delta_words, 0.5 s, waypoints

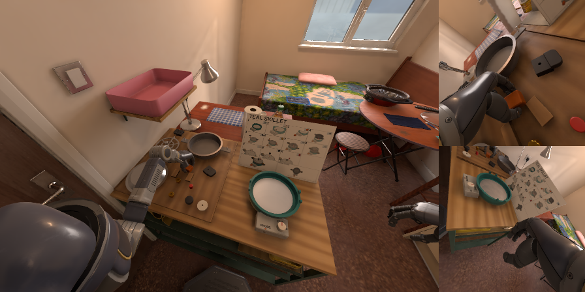R 565 493 144, 0 100 0, -54 0 84, 34, tips 15 23 124, 24 71 125, 6 72 125, -10 41 66, -21 39 60. L -173 648 505, 0 100 0, -51 0 -86, 33, tips 15 -19 125, 24 -67 126, 6 -67 126, -10 -41 65, -21 -39 60. Base. Camera 675, 0 69 72, 100 0 0

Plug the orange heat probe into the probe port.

R left 70 down 20 away 70 cw 8 close 1t500499500i500500500m500500500r500499500l500500500 L right 4 up 14 near 4 tipaway 0 close 18t502472492i498512496m499513494r500500496l501499496
